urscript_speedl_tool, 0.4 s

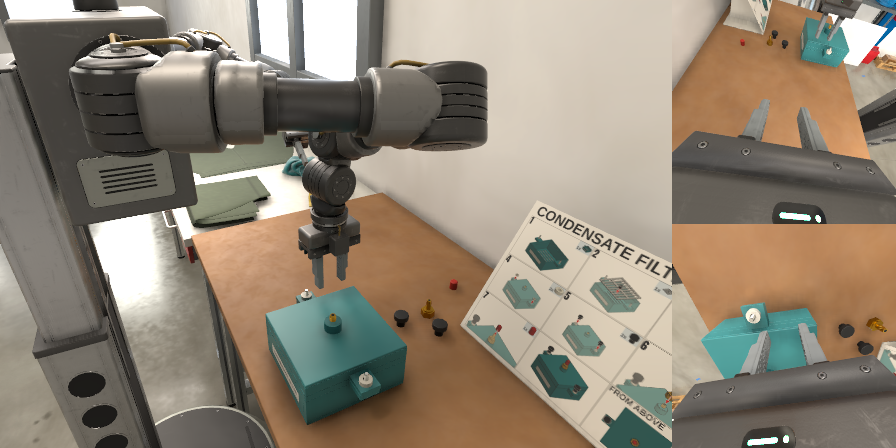R -13 507 699, 0 100 0, 85 0 53, 40. L -64 419 1128, 33 53 -78, -92 -1 -40, 40. Base. Camera 1454, 0 48 88, 100 0 0

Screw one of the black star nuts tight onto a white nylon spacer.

speedl(in_tool([-0.089, 0.147, 0.006, 0.00, 0.00, -0.26]), a=5) # right
rq_move(152) # right
speedl(in_tool([0.000, 0.000, 0.000, 0.00, 0.00, 0.00]), a=5) # left
rq_move(162) # left
set_base([0.000, 0.000, 0.000])
